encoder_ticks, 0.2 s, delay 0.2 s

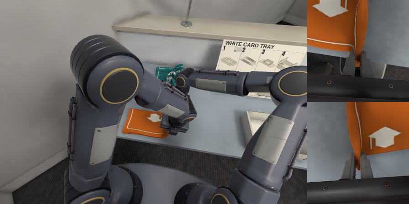R joints 2 52 37 95 -43 59 -125, 448 -6 72, -9 16 -98, 1 99 16, 8. L joints -52 43 -11 114 -25 44 65, 337 -7 73, 9 15 -98, 2 -99 -15, 8. Torso joints 490. Base. Camera 45 12 694, 58 11 -81, 18 -98 0
2074,2643,2464,3128,1555,2715,626,8,1451,2534,1927,3342,1762,2544,2784,8,490,0,0,2048

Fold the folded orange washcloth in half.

2056,2642,2464,3117,1556,2731,636,4,1461,2512,1927,3353,1764,2547,2771,5,490,0,0,2048
